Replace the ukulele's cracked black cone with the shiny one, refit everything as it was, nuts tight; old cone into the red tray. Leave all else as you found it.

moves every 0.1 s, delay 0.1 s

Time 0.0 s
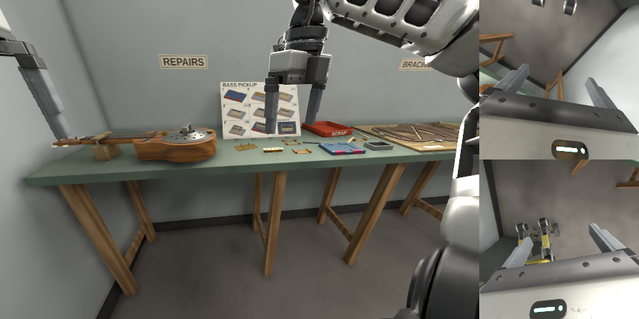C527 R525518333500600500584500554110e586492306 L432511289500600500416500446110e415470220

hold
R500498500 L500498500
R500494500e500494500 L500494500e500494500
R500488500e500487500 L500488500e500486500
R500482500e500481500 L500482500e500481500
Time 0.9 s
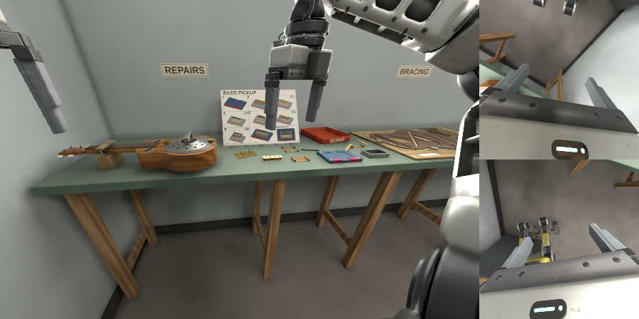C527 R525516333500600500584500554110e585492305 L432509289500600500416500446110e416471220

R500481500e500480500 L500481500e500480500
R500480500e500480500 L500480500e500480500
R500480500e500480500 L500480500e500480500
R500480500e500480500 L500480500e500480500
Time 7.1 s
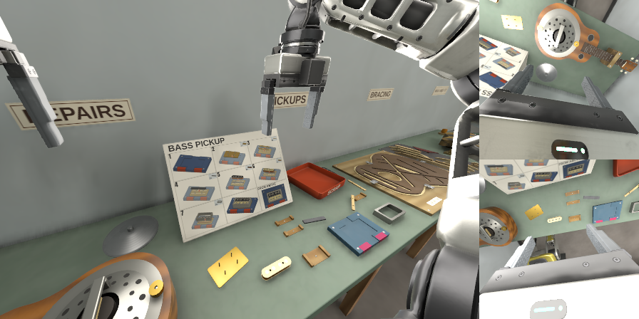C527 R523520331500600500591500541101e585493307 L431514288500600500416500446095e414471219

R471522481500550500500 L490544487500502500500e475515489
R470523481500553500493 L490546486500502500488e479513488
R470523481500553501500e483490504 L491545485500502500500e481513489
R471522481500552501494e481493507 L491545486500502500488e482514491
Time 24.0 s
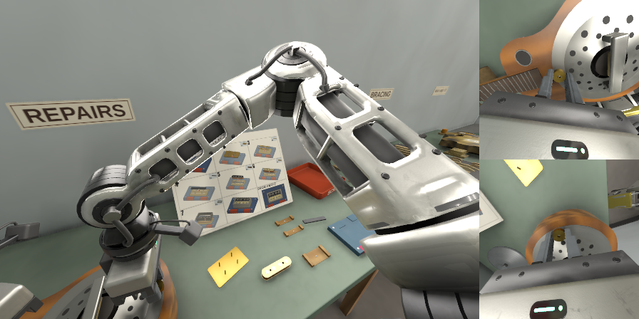C527 R459582289500600500541500409023e518497319 L420583271500600500600500504023e381509213

R500500500500442500500 L500500500500441500500
R500500500500441500500e501510506 L500500500500441500500
R500500500500441500500 L500500500500442500500
R500500500500441500500 L500500500500442500500e504492501
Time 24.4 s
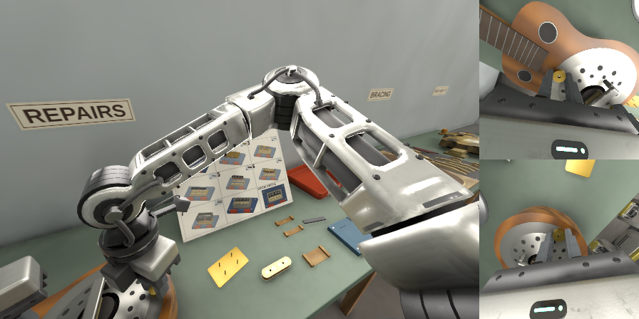C527 R459583289500600500597500474023e518503323 L420583271500600500560500580023e382507213

R500500500500441500500 L500500500500441500500
R500500500500441500500e501509504 L500500500500441500500
R500500500500444500500 L500500500500444500500
R500500500500459500500 L500500500500459500500
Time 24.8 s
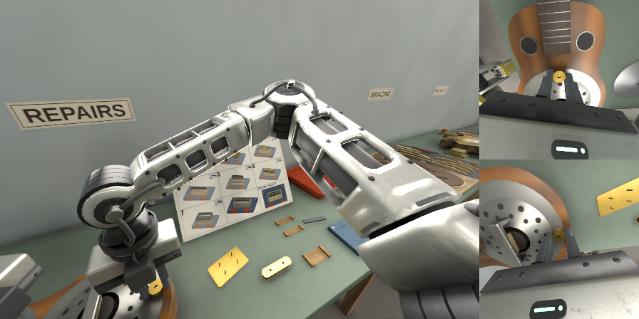C527 R459582289500600500580500560023e519508325 L420583271500600500475500597023e383504213

R500500500500476500511 L500500500500476500511
R500500500500489500500 L500500500500489500500
hold
hold
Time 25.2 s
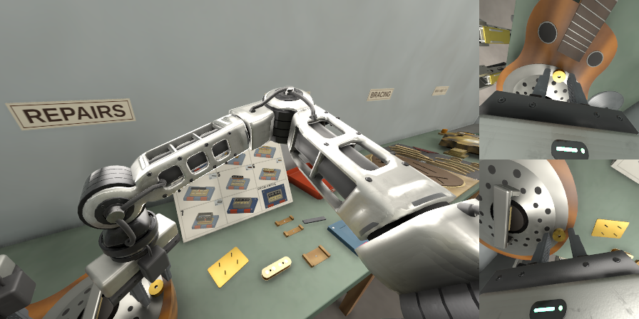C527 R459582289500600500548500588034e519510326 L420583271500600500437500578034e384502213

hold
hold
R500500500500518500500 L500500500500518500500e500500500
R500500500500537500500 L500500500500537500500
R500500500500549500500e499489496 L500500500500549500500
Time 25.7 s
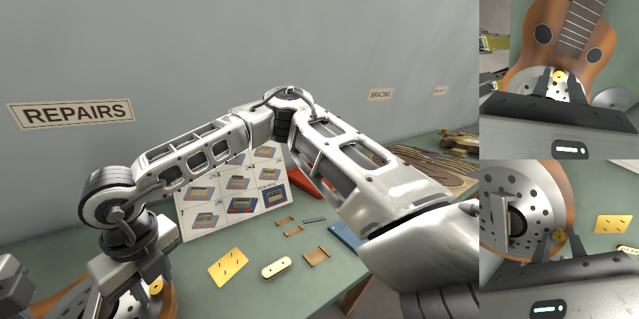C527 R459583289500600500564500577034e519510326 L420583271500600500453500588034e384502213

R500500500500555500500 L500500500500555500500
R500500500500558500500 L500500500500558500500
R500500500500559500500e499488494 L500500500500559500500e498506499
R500500500500559500500 L500500500500559500500
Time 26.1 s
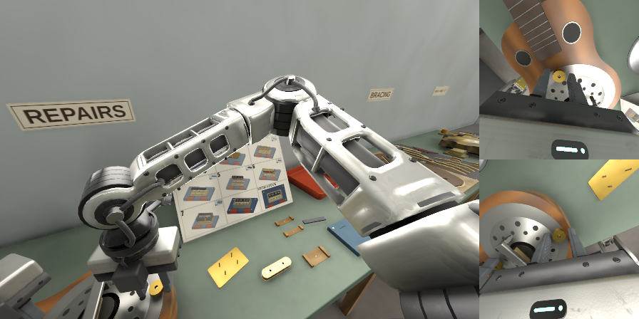C527 R460583289500600500600500504034e519506324 L420583271500600500534500594034e382506213

R500500500500559500500 L500499500500559500500
R500500500500559500500e498486492 L500500500500559500500e498506499
R500500500501559500500 L500500500500558500500
R500499500501559500500 L500500499500559500500
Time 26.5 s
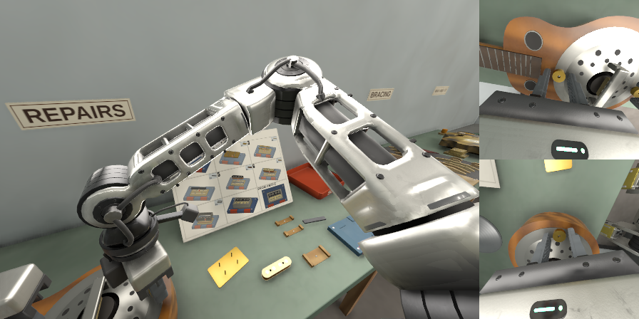C527 R459582290500600500565500424034e518500321 L420582271500600500595500532034e381508213

R500500500500558501500 L500500500500559500500e498504499
R500500500500558501500 L500501500500559500500
R500500500500559500500e496483486 L500500501500559500500
R500500500500559500500 L500500500500559500500
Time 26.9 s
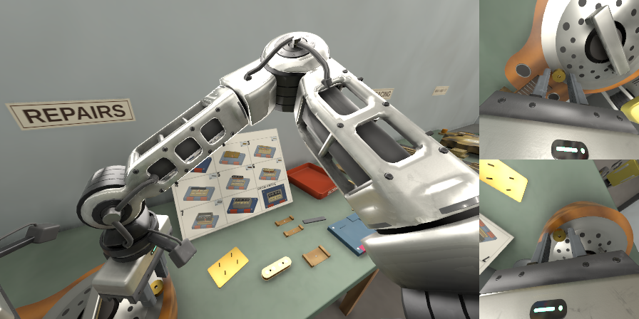C527 R459583289500600500482500402034e517494317 L420583271500600500584500446034e380511212

R500500500500559500500 L500500500500559500500e499503500
R500500500500559500500 L500500500500559500500
R499499500500559500500 L500500500500558500500
R499499500500558500500 L500500500500558500500e499504500
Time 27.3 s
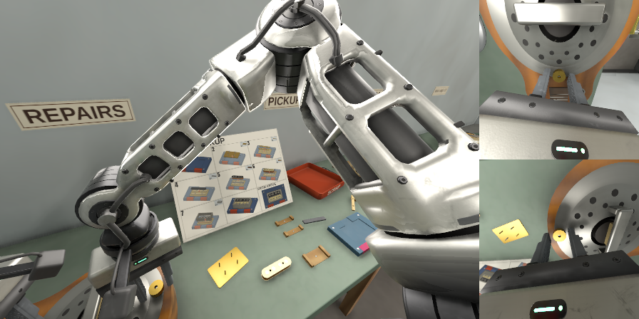C527 R459583290500600500412500453034e515486310 L420583271500600500511500401034e380513212

R500500500500558500500 L500500500500559500500
R501500500500559500500 L500500500500559500500
R500500500500556500500 L500500500500556500500e499503499
R500500500500541500500 L500500500500541500500
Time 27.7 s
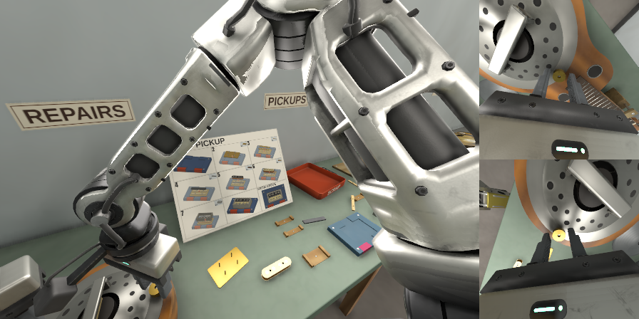C527 R459583290500600500408500539034e512479301 L420583271500600500430500429034e379516212

R500500500500523500466 L500500500499524500466
R500500500500510500500 L500500500499511500500
hold
hold
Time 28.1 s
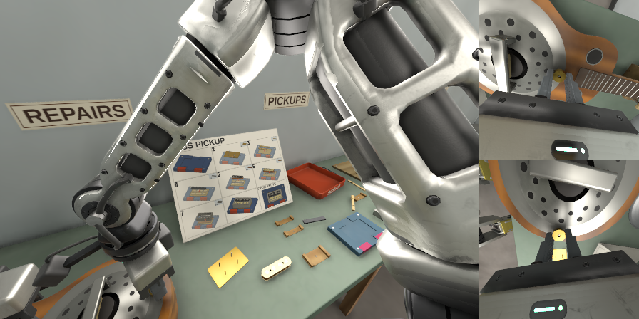C527 R460583290500600500425500566024e510477295 L420583271500600500411500455023e379516212

R499500500500497500500 L500500500500497500500
R499500500500482500500 L500500500500482500500
R499500500500464500500 L500500500500465500500
R500500500500451500500 L500500500500452500500e502494501
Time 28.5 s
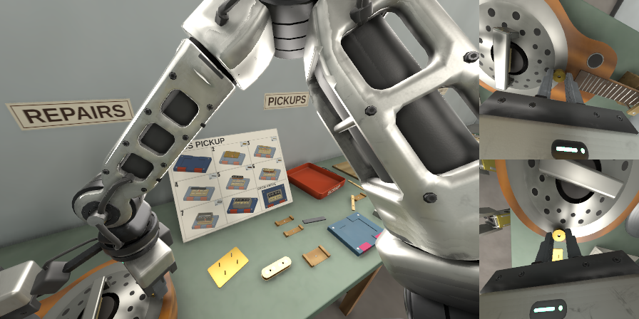C527 R459583290500600500414500551024e511477297 L420583271500600500421500439023e379516212

R500500500500444500500 L500500500500444500500
R500500500500442500500 L500500500500442500500
R500500499500441500500 L500500500500441500500e502495501
R500500499500441500500e506515518 L500500500500441500500
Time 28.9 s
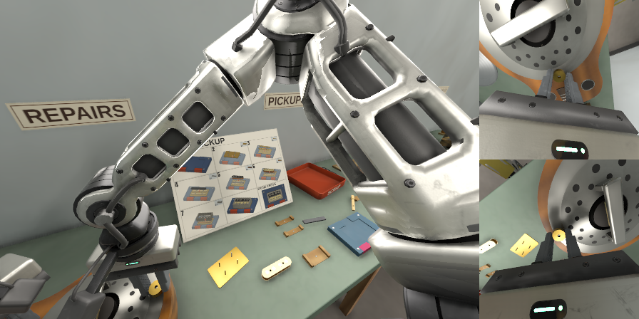C527 R459583290500600500405500470024e514483306 L420583271500600500492500400023e379514212

R500500500500441500500 L500500500500441500500
R500500500500441500500 L500500500500441500500
R501500500500442500500 L500500500500441500500e502494501
R501500500500442500500 L500500500500441500500
